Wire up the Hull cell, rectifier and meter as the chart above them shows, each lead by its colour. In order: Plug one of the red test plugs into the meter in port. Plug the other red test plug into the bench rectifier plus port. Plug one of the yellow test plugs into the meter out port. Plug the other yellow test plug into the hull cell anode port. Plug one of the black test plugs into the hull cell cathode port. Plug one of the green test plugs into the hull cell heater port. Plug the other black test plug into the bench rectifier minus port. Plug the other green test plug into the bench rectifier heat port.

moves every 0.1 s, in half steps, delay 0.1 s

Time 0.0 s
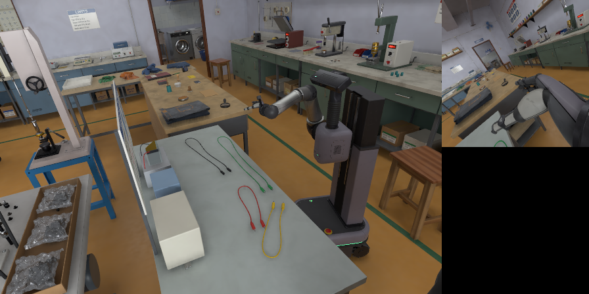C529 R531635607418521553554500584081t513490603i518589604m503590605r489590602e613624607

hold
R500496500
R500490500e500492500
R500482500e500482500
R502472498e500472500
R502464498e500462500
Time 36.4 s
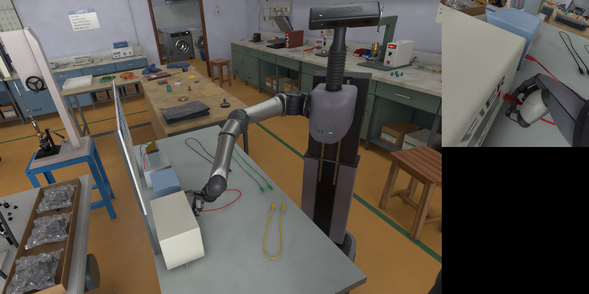C529 R457684450458585468471521593001t512528590i515546593m506537553r492537547e509609501

hold
hold
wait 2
R504496498
R508496499
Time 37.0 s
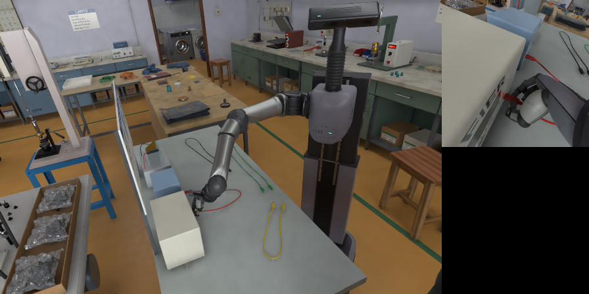C529 R457684450458585468471521593001t512528590i516546593m506537553r492537547e509608502

hold
hold
hold
hold
R506494501t502513493i503487491
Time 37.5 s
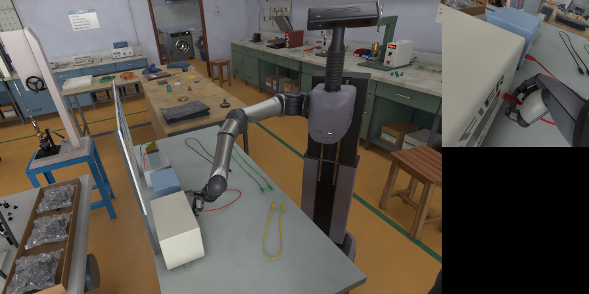C529 R457684450458585468471521593001t513528591i516546593m506537553r492537547e509607502

R508494501t499500500i500499500
R508492501t500498500i500501500
R510490503t500497500i500503500
R515484506t500496499i500503499
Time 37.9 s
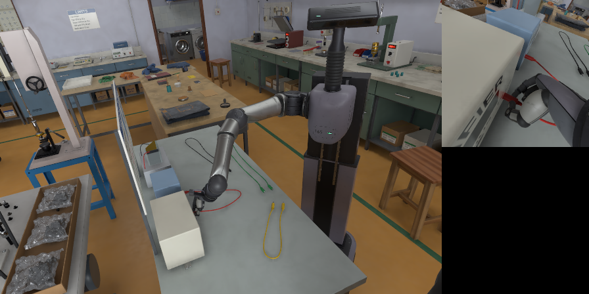C529 R457684450458585468471521593004t513526591i515548594m506537553r492537547e509607502

R523478511t500493500i499509499m500499502r500499502
R538472518i499510498m500500505r500499504
R558468526t501497500i499507499m500499506r500499505
R579464535t501500500m500499506r500499505
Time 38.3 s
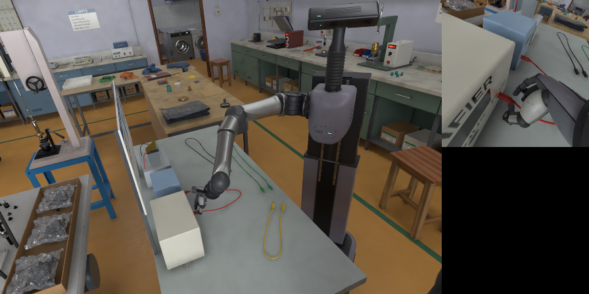C529 R461681451458585468471521593013t513521591i515555593m506537555r492536548e508604505

R594462538m500500505r500499504
R596466539r500499504
R591470534500500500500
R575478528
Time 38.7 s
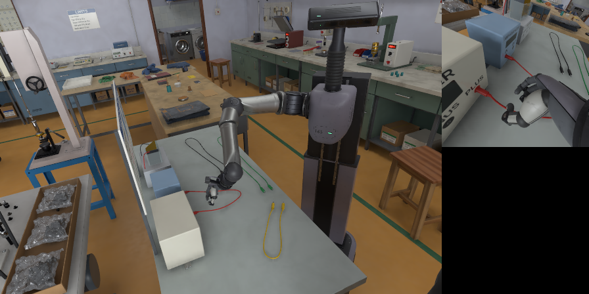C529 R474675457458585468471521593014t514521591i514558592m506536562r492534554e506598513

R558482520
R537490512
hold
hold
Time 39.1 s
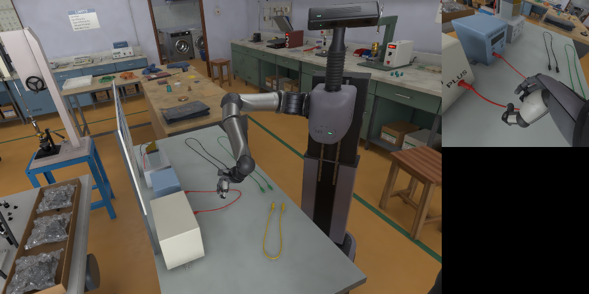C529 R484672461458585467470521593014t514521591i514558592m506537562r492534555e505595516

hold
R502498500
hold
B502502500
B508509500
B518518500
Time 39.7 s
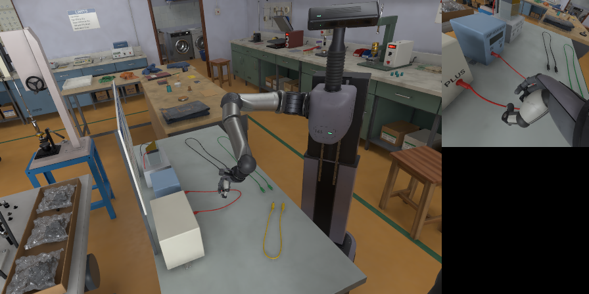C529 R485672461458585468471521593014t514521591i514558592m506537562r492534555e505595516

B527527500
B535535499
B541541499
B545545499
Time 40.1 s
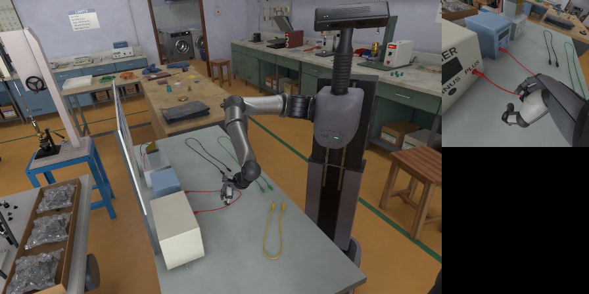C529 R489672444458585468471521593014t514521591i514558592m506537562r492534555e510595496

B546547500
B545546500
B542543500
B538539499
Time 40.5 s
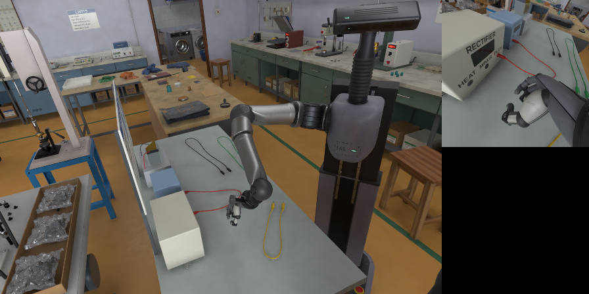C529 R494672421458585468471521593014t514521591i514558592m506537562r492534555e514595476

B532532499
B524524500
B514514500
hold
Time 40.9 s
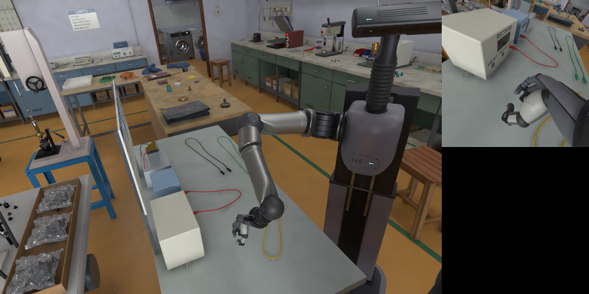C529 R498672400458585468471521593014t514521591i514558592m506537562r492534555e518595456

hold
hold
hold
hold
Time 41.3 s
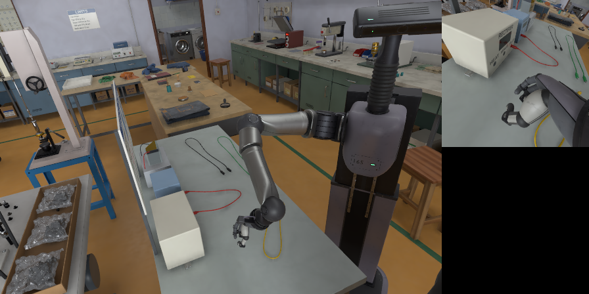C529 R498672401458585468471521593014t514521591i514558592m506537562r492534555e518595456

hold
hold
hold
R513498513502518502500
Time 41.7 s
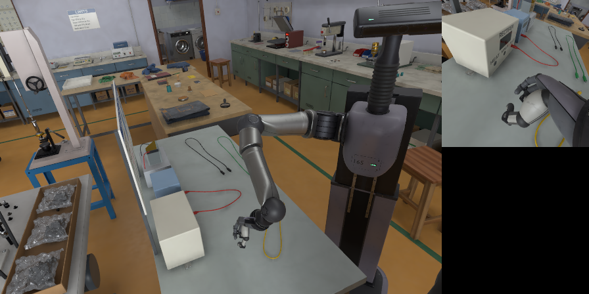C529 R498672400458585468471521593014t514521591i514558592m506537562r492534555e518595456

R525500527504538502500
R540500542506558503500
R547502553508570503500
R555502566508576503500
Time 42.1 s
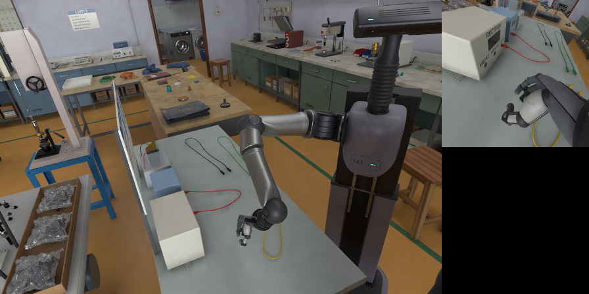C529 R501672404453585476487519597014t514521591i514558592m506537562r492534555e519595454

R561504573510580503500
R564504579510580501500
R564506579510582501500
R564506581508582499500
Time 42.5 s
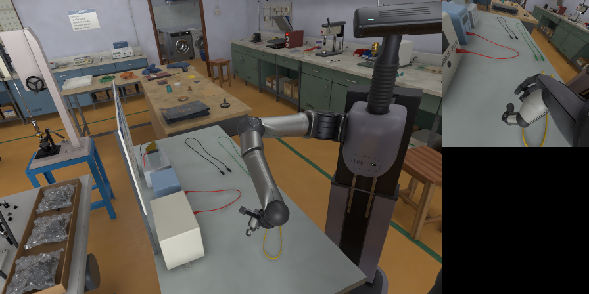C529 R510673416447585503529515594014t514521591i514558592m506537562r492534555e518597454

R564508581508582499500
R562510581508580497500
R562512581509580495500
R558514579509580495500
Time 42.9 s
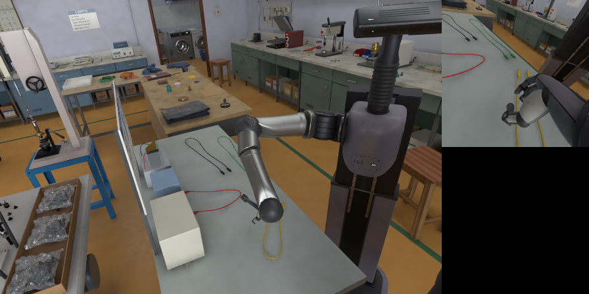C529 R522675432457584533573511568014t514521591i514558592m506537562r492534555e516600464

R554514574507582495500e496528590
R549516568507582493500
R544518559505582492500
R537520550505580492500
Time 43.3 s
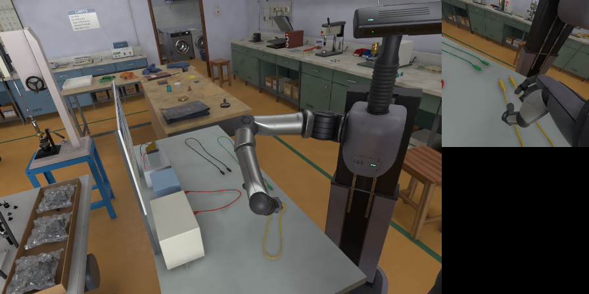C529 R530677444476584549594506534014t514521591i514558592m506537562r492534555e516603475

R530520541505578492500
R521520532503570492500
R512520523501558494500
R507516513500538496500
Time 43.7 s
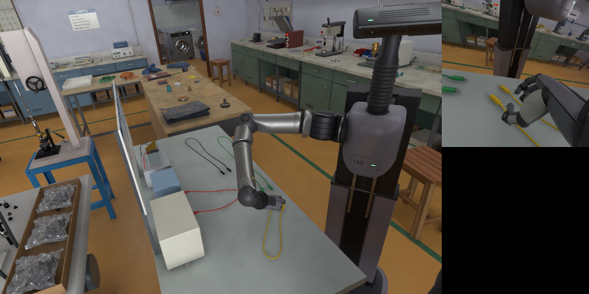C529 R536681452507583555599501486014t514521591i514558592m506537562r492534555e519608491

R504508504
hold
hold
hold
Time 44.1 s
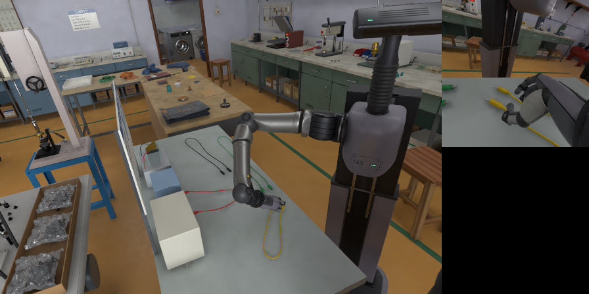C529 R537683453515583554596500474014t514521591i514558592m506537562r492534555e520609494

hold
hold
hold
R500500498
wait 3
R504520515
R507540527
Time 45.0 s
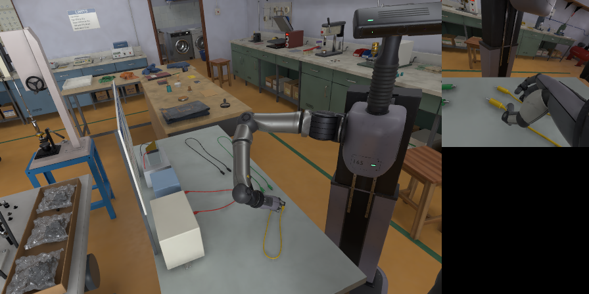C529 R537683453515583554596500474014t514521591i514558592m506537562r492534555e520609493

R508554535500498502500
R508552535
R507538525
R506524517
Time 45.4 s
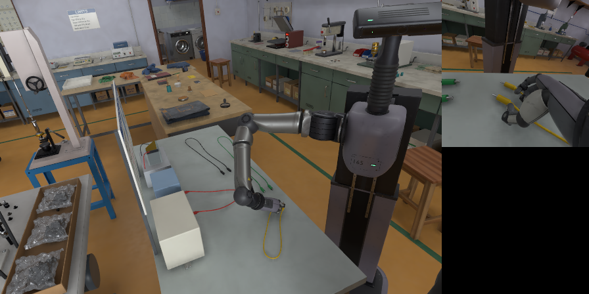C529 R538690458514583554597500474014t514521591i514558592m506537562r492534555e520610494

hold
hold
hold
hold
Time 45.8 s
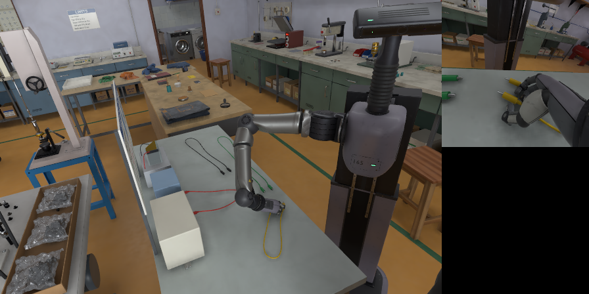C529 R538693460514583554597500475014t514521591i514558592m506537562r492534555e520610494

hold
hold
Rt501505500i501495500
hold
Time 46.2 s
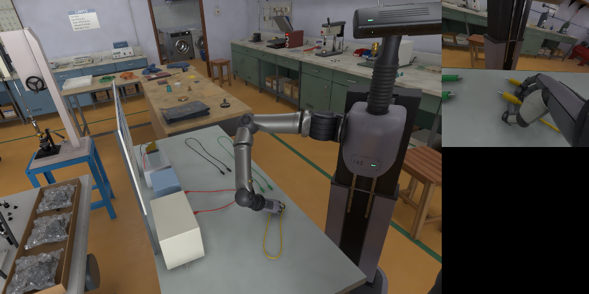C529 R538693460514583554597501475014t514521591i514558592m506537562r492534555e520610494

Ri501495500
Ri500495500
Rt500501500i500495500
Rt500501500i501495500
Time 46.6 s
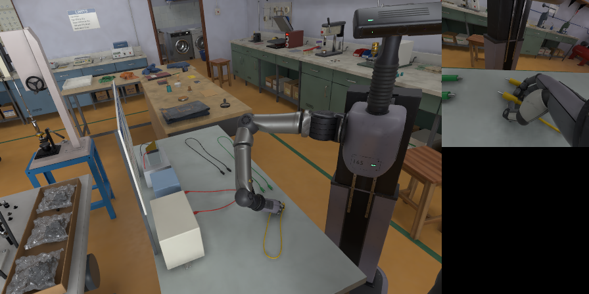C529 R538693460514583554597501475007t515525591i515552592m506537562r492534555e520610494

Rt500502500i501494500
Rt500503500i501496500
Rt500502499i500497498
R500500500t500506496i501493495m500500498r500500498
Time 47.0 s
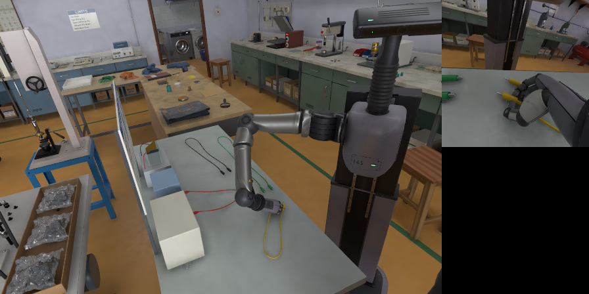C529 R538693460514583554597501475003t515526591i516547593m506537562r492534555e520610494

Rt501511494i502489492m500500497
Rt501512494r500500497
R502496500t502513494i503488493m500500497
R502488498m500500497r500500498
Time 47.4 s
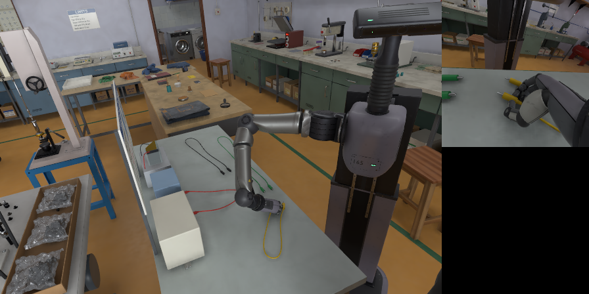C529 R538693460514583554597501475002t515527590i516546591m506537560r492534553e520610494

R498476504500492500500r500500498
R487460511500476500500m500500497r500500498
R467450527500458500500
R443446544500442502500m500500498r500500498
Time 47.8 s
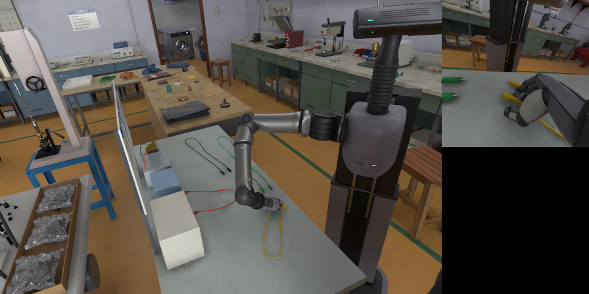C529 R537690461512583555598500479002t515527590i515546592m506537557r492534551e521610496

R419452562500432502500m500500498r500500498
R404458572500428502500
R393466579500426502500
R389472579500426502500m500501499r500501499
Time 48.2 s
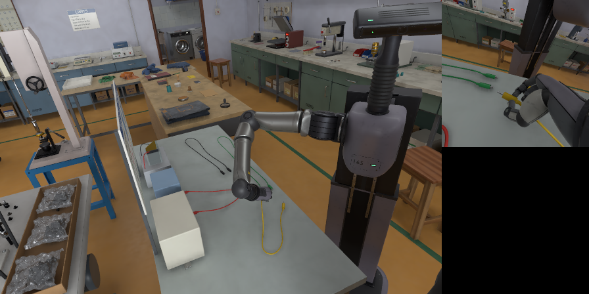C529 R525682469491584554599501513002t515527590i516546592m506537554r492534549e523610501

R387478578500426502500e525510545
R385484578500426502500e529510545
R383488578500426502500e533510548
R379492575500424502500r500501499e535510548
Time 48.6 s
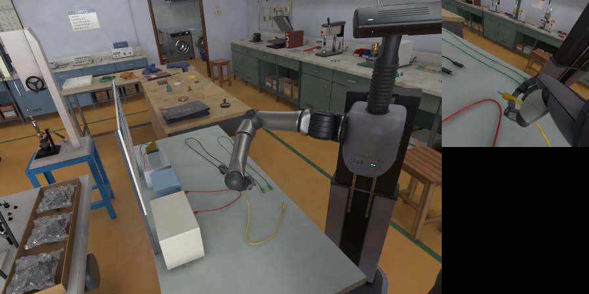C529 R506679482470584544585503552002t515527590i516546592m506538553r492535548e527612508

R377494573500424502500
R374496569500424502500
R372500565500424502500
R371504561500424502500
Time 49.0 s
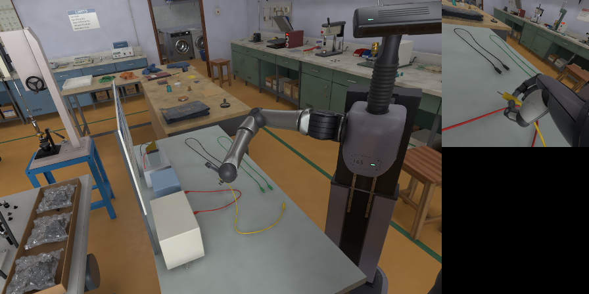C529 R485678494454585527557505582002t515527590i516546592m506538553r492536547e533614516

R369510554498424502500
R369514544498424502500
R376518531498424502500
R389520518498424500500
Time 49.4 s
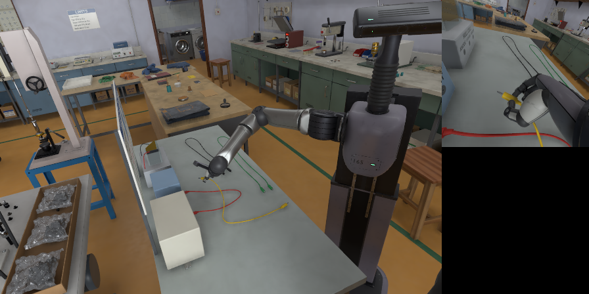C529 R461680503447585502514506599002t515527590i516546592m506538553r492536547e536614519

R409520506498430500500
R430518498500438502500
R452512495500454502500
R475506493500472502500
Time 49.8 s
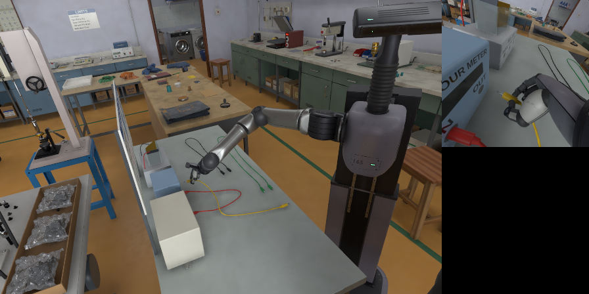C529 R447683504450585483480507598002t515527590i516546592m506538553r492536547e535614519

hold
R498498498
hold
hold
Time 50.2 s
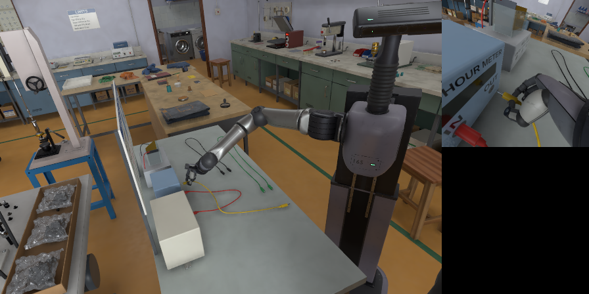C529 R444684503452584477468507594002t515527590i515546592m506538553r492536547e535613518

R496500498500500498500
R492500497502498496500
R490500495503498494500
R488498495
R489498493
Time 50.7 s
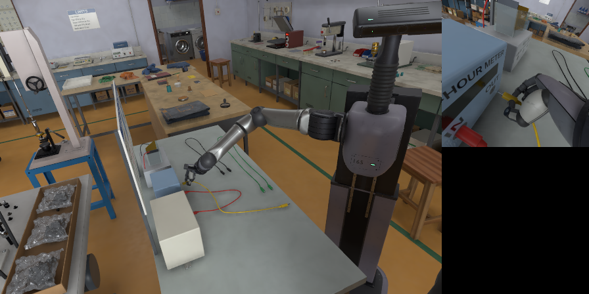C529 R443685503453585478467507594002t515527590i515546592m506538553r492536547e534613517

R488498495500500498500
R489498493
R491498493
R492498495
